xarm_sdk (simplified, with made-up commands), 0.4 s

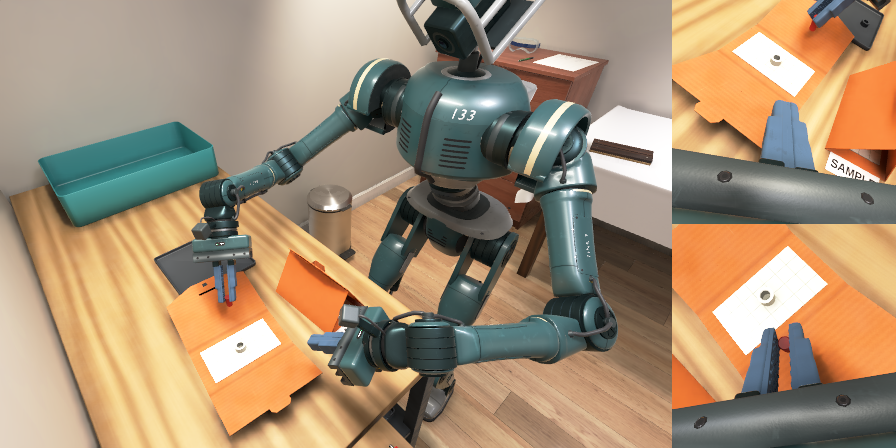R 602 -124 79, 38 53 -76, 80 -59 -1, 11. L 561 112 125, 26 -80 -53, -94 -35 6, 0. Base. Camera 791 403 658, -54 -58 -61, -72 69 -1
right.set_servo_cartesian([601.5, -123.6, 79.2, -179.0, -40.3, 52.8])
right.set_gripper_position(85)
left.set_servo_cartesian([561.1, 112.0, 124.5, 173.3, -57.6, -63.9])
left.set_gripper_position(0)
base.move(0.0, 0.0, 0.0)

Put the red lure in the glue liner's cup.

right.set_servo_cartesian([625.7, -55.4, 63.6, -179.4, -40.2, 60.9])
right.set_gripper_position(66)
left.set_servo_cartesian([592.8, 137.6, 83.2, 178.3, -49.2, -55.8])
left.set_gripper_position(3)
